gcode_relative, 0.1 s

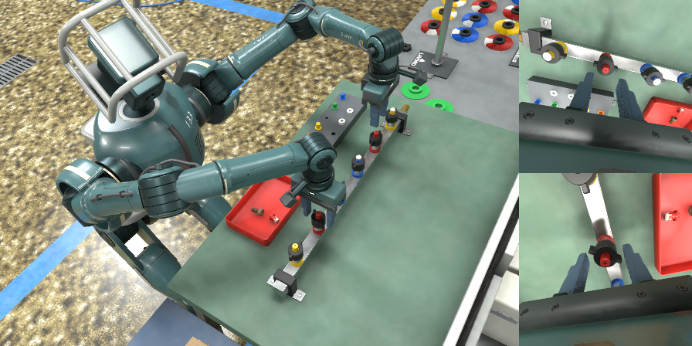R 492 44 103, 0 -1 -100, -100 3 -1, 50. L 493 344 167, 0 0 -100, 1 -100 0, 34. Base. Camera 828 -512 986, -44 50 -74, 82 56 -11

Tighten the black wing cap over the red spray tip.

T1 G91 G1 X0.0 Y0.3 Z0.3 A0.0 B-0.1 C9.2 S50.3
